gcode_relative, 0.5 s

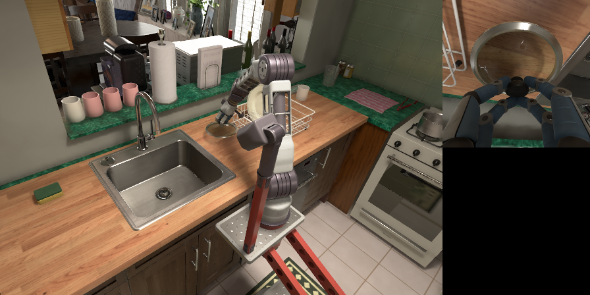R 825 -172 108, 36 11 -93, -30 95 0, 20, tips 20 -16 145, 18 20 145, -18 7 144, -18 -4 144. Base. Camera -150 715 920, 59 -54 -60, -64 -77 7

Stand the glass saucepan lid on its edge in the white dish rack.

G91 G1 X-26.0 Y-6.4 Z43.5 A-4.7 B13.2 C12.9 S5.1
M100 (middle) 0.0 -4.0 -4.5
M100 (ring) 0.0 4.2 -5.6
